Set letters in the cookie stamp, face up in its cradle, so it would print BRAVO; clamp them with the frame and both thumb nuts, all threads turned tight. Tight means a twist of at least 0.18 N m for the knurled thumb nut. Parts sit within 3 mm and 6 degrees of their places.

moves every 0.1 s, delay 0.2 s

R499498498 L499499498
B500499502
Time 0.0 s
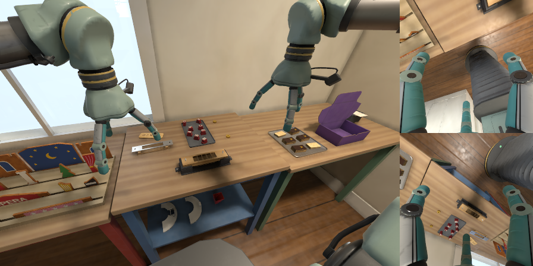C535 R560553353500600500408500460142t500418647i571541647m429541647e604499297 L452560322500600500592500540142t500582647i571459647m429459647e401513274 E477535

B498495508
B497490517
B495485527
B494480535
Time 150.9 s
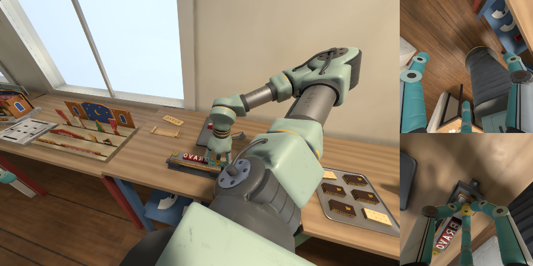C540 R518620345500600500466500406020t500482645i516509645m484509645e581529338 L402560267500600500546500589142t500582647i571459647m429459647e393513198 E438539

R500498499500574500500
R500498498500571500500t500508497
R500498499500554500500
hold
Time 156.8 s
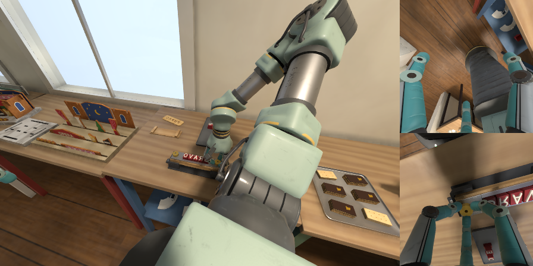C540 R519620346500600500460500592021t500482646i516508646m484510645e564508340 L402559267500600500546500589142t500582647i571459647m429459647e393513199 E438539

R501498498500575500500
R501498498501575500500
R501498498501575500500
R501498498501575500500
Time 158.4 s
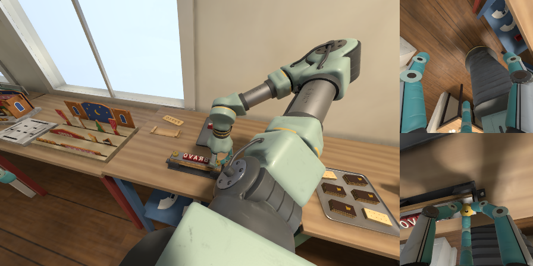C540 R518620345500600500542500409021t500482646i516510646m483509646e579525339 L402559267500600500546500589142t500582647i571459647m429459647e393513198 E438539

R500498499501575500500i489496495m509494495
R500498499500575500500
R500499499500575500500t500506498i490497496m508494496
R500498499500575500500t500507497i488496495m509494495
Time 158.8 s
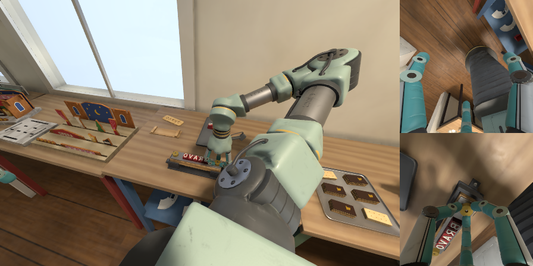C540 R519620345500600500466500406021t500482646i516509646m483510646e581529339 L402559267500600500546500589142t500582647i571459647m429459647e393513198 E438539

R500498499500575500500i489496495
R500498499500572500500t500506497i490497495m507495496
R500498499500554500500
Ri490497496
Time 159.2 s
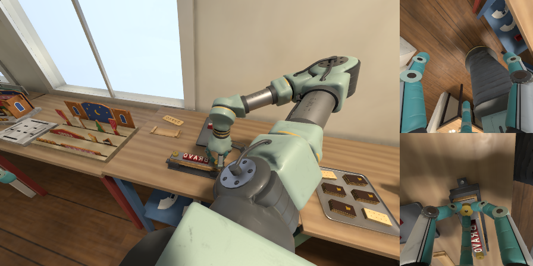C540 R518620345500600500410500457021t500482646i516509646m484509646e583533338 L402559267500600500546500589142t500582647i571459647m429459647e393513198 E438539

R500498498501514500500t500507497m508494496
Rt500508497i489496495m509494495
hold
hold
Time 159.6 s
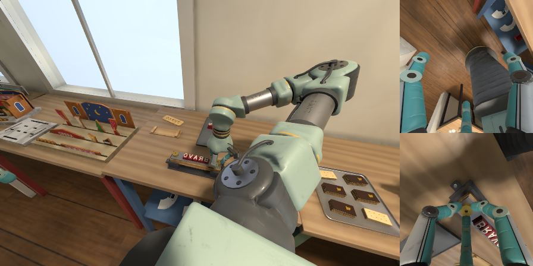C540 R518620346500600500400500493021t500482646i516509646m483509646e583535338 L402559267500600500546500589142t500582647i571459647m429459647e393513198 E438539

hold
Rt500506498i492497497m506496497
R500498499500498500500t500502499i497499499m502499499
R500497499500491500500t500499500i501500500m499500500e500502501
R501497499500482500500t500498500i502501500m498501500
R501497499500464500500t500497500i502502500m497502500
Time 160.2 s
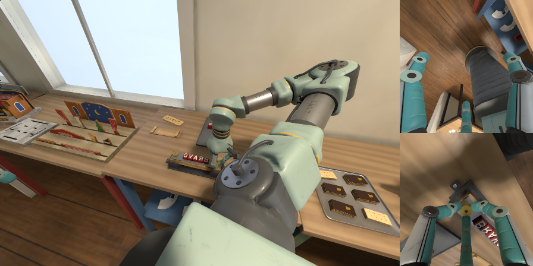C540 R518620345500600500400500493023t500481646i516509646m483510646e583535338 L402559267500600500546500589142t500582647i571459647m429459647e393513198 E438539

R501498499500447500500i502502500
R501498499500434500500t500498500i502502500m499501500
R500499499500428500500t500498500i502501500m499501500
R500499499500426500500t500498500i502501500
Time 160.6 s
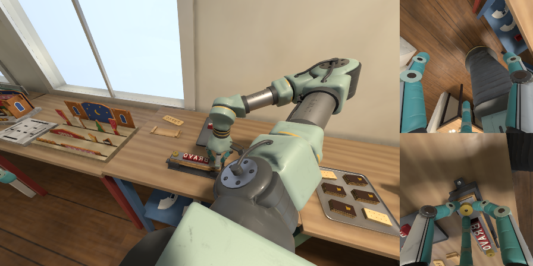C540 R518620346500600500410500457029t500478646i519511646m480511646e583534338 L402559267500600500546500589142t500582647i571459647m429459647e393513198 E438539

R500499498500426500500i502501500e492490503
R501499498500425500500t500499500m499501501
R501498498500425500500
R501498499500425500500
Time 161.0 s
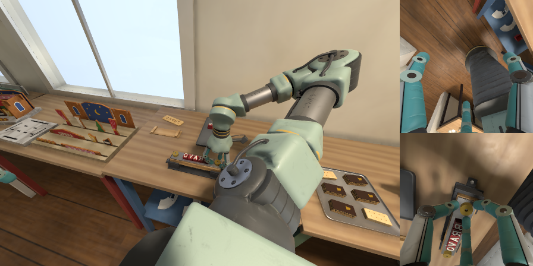C540 R518620346500600500464500407032t500476646i521512646m479512646e581530338 L402559267500600500546500589142t500582647i571459647m429459647e393513198 E438539

R500498499500425500500
R500499499500425500500
R501499499500425500500e492489502
R501499499500425500500
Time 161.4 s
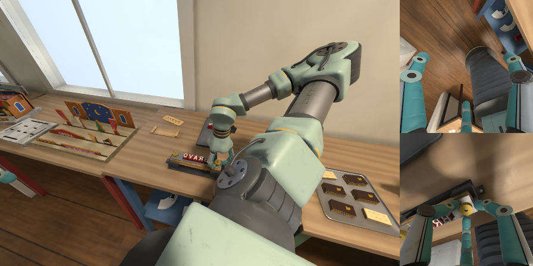C540 R518620345500600500541500409034t500475646i521513646m478513647e579526339 L402559267500600500546500589142t500582647i571459647m429459647e393513198 E438539

R501498499500425500500
R501498498500425500500
R500498498500425500500
R500498498500425501500
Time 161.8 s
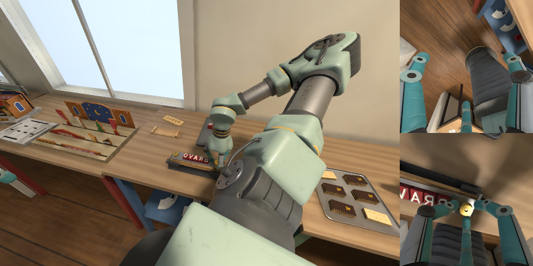C540 R519620346500600500593500464034t500475646i521513646m478513647e577522339 L402559267500600500546500589142t500582647i571459647m429459647e393513198 E438539

R500499499500425500500
R500499499500425500500
R501499499500425500500
R501498499500425500500
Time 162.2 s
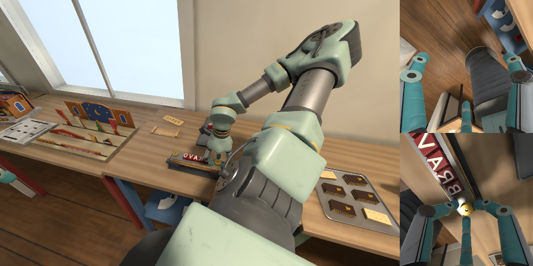C540 R519620345500600500592500540034t500475646i521513646m478513647e574517339 L402560267500600500546500589142t500582647i571459647m429459647e393513198 E438539

R501498499500425500500e488488501
R500498498500425500500
R500499498500425500500
R500499499500424500500
